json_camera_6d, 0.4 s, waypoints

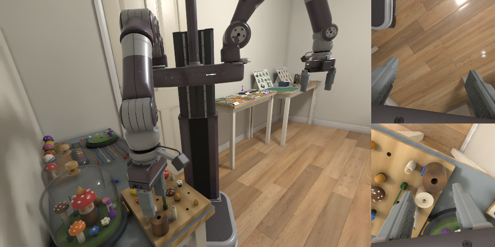R -77 192 413, 8 94 34, -28 34 -90, 53. L 592 -161 757, 8 94 32, 99 -5 -10, 94. Base. Camera 1199, -8 -94 -32
{"right": {"position": [-0.077, 0.192, 0.413], "rotation": [0.958, 0.024, -0.286, -0.277, 0.343, -0.898], "gripper": 0.053}, "left": {"position": [0.592, -0.161, 0.757], "rotation": [0.075, -0.330, 0.941, 0.994, -0.052, -0.098], "gripper": 0.094}, "base": [0.000, 0.000, 0.000]}

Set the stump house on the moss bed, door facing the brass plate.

{"right": {"position": [-0.070, 0.241, 0.426], "rotation": [0.959, 0.011, -0.282, -0.269, 0.334, -0.903], "gripper": 0.053}, "left": {"position": [0.592, -0.161, 0.758], "rotation": [0.075, -0.329, 0.941, 0.994, -0.053, -0.098], "gripper": 0.094}, "base": [0.000, 0.000, 0.000]}
